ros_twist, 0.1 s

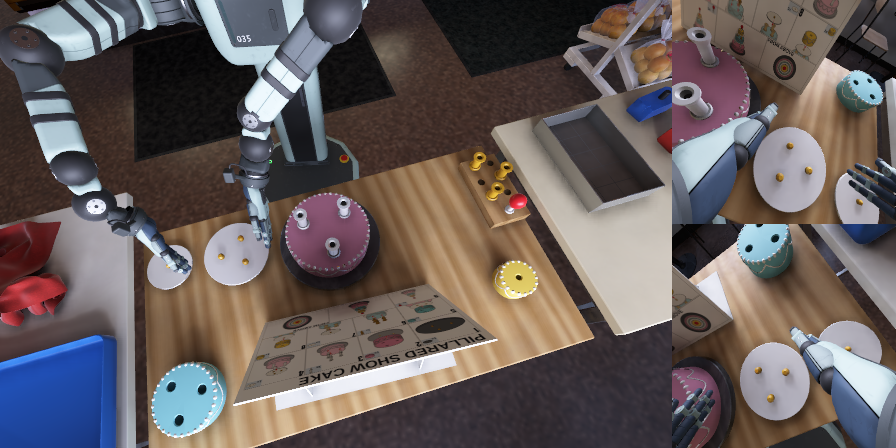R 589 -164 133, -17 89 -43, 53 -29 -80, 23, tips 46 87 63, 22 120 81, 4 126 89, -15 122 82. L 552 -63 138, 39 -78 -49, -47 -63 62, 25, tips 46 -87 63, 22 -122 80, 4 -127 88, -15 -122 82. Base. Camera 844 201 799, -40 -4 -91, 1 100 -5

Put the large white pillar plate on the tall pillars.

right_twist: {linear: {x: 0.002, y: -0.002, z: -0.008}, angular: {x: -0.03, y: 0.00, z: 0.05}}
right_gripper: {position: 0.023}
right_thumb: {thumb_x: 0.000, thumb_y: 0.000, thumb_z: 0.000}
right_index: {index_x: 0.000, index_y: 0.000, index_z: 0.000}
right_middle: {middle_x: 0.000, middle_y: 0.000, middle_z: 0.000}
right_ring: {ring_x: 0.000, ring_y: 0.000, ring_z: 0.000}
left_twist: {linear: {x: -0.012, y: -0.004, z: -0.020}, angular: {x: -0.33, y: 0.35, z: 0.54}}
left_gripper: {position: 0.025}
left_thumb: {thumb_x: 0.000, thumb_y: 0.000, thumb_z: 0.000}
left_index: {index_x: 0.000, index_y: 0.000, index_z: 0.000}
left_middle: {middle_x: 0.000, middle_y: 0.000, middle_z: 0.000}
left_ring: {ring_x: 0.000, ring_y: 0.000, ring_z: 0.000}
cmd_vel: {linear: {x: 0.000, y: 0.000}, angular: {z: 0.00}}
